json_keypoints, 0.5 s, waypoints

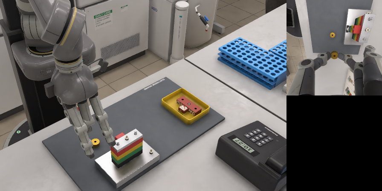R 616 -96 142, 0 0 -100, 99 14 0, 18, tips 0 -21 175, 30 103 174, 0 21 177, -30 100 174. Base. Camera 1232 -297 769, -64 41 -65, 53 85 2
{"arm": {"points": [615.8, -96.1, 262.5, 597.2, -99.0, 142.4, 635.2, -93.8, 142.5], "thumb": [0.0, -21.1, 175.4], "index": [30.3, 102.5, 173.7], "middle": [0.0, 20.5, 177.4], "ring": [-30.3, 99.9, 174.5]}, "base": [0.0, 0.0, 0.000]}

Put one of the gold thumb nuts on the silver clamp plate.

{"arm": {"points": [669.6, -58.0, 306.4, 661.6, -67.0, 186.4, 677.4, -49.0, 186.4], "thumb": [0.0, -10.7, 171.7], "index": [30.3, 107.6, 170.0], "middle": [0.0, 4.6, 171.5], "ring": [-30.3, 97.9, 175.7]}}
